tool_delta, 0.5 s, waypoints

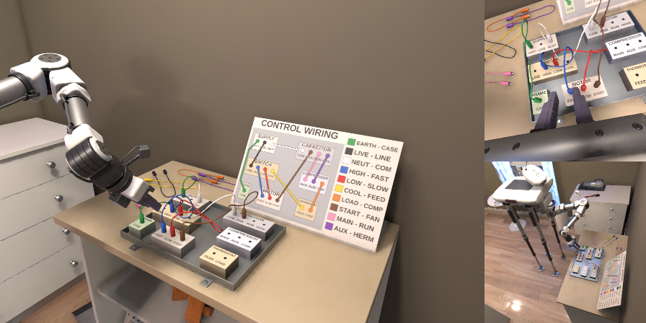R -226 428 737, 36 78 52, 82 0 -58, 24. Base. Camera 560, 0 39 92, 100 -1 0

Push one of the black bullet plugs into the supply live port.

R590431483476462544512 B500500500
